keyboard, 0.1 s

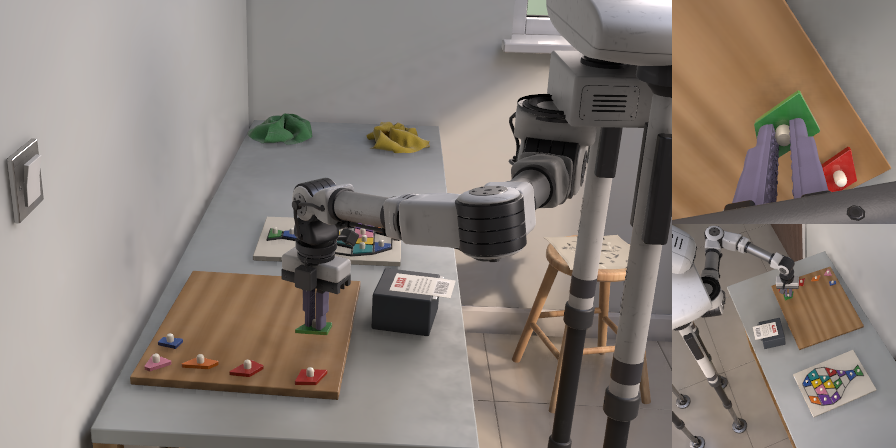R -24 776 1445, 0 100 0, 87 0 -49, 11. Base. Camera 851, 1 38 92, 100 -2 0

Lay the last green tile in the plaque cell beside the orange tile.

> d7 r2 w26 e4 x5
